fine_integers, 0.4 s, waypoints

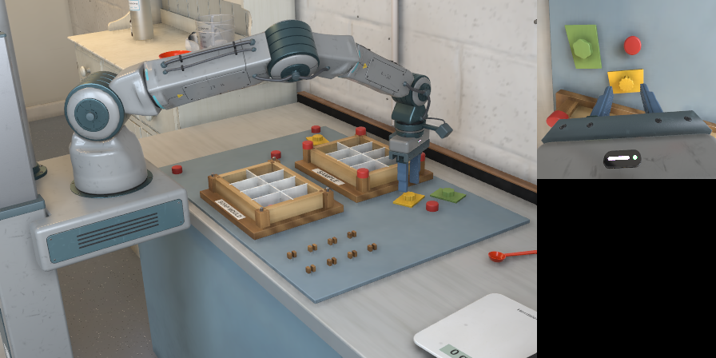R 701 -168 54, 1 0 -100, -93 -38 -1, 46. Base. Camera -344 -1343 742, 46 80 -39, 85 -52 -5
70138,-16801,5449,-26006,17515,-53,4603,0,0,0

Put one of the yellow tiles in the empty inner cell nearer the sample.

70223,-16739,2608,-25997,17513,-56,4603,3,0,1
